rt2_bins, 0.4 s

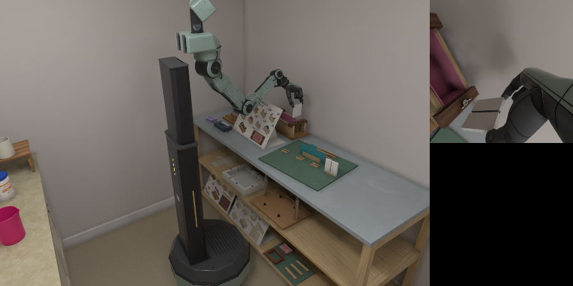R 776 102 268, 9 -47 -88, 98 21 -1, 49, tips 19 11 149, 19 102 150, 8 54 76, -14 51 68. Base. Camera -575 -1562 1080, 35 81 -47, 91 -42 -5

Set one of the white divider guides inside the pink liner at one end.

0 146 165 105 128 129 98 181 128 128 128 128 128 128 128 128 128 128 128 128 128 128 128
